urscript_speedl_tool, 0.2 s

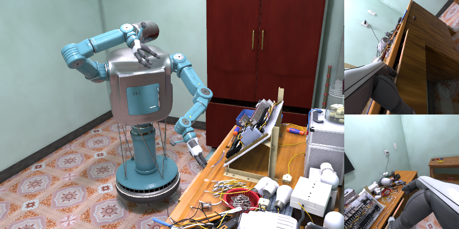R -101 300 1358, 78 59 -21, -29 5 -95, 96, tips 15 -12 123, 21 106 124, 4 106 125. L 103 772 1178, 42 90 -15, -18 25 95, 74, tips 15 12 123, 12 -110 121, 6 -43 75. Camera 1466, -2 39 92, 100 6 0

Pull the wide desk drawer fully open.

speedl(in_tool([0.000, 0.000, 0.000, 0.00, 0.00, 0.00]), a=5) # right
rq_move(0) # right
set_thumb([0.000, 0.000, 0.000]) # right
set_index([0.000, 0.000, 0.000]) # right
set_middle([0.000, 0.000, 0.000]) # right
speedl(in_tool([0.084, 0.077, -0.060, -0.19, 0.20, 0.03]), a=5) # left
rq_move(66) # left
set_thumb([0.000, 0.000, 0.000]) # left
set_index([0.004, 0.004, 0.005]) # left
set_middle([0.000, 0.000, 0.000]) # left
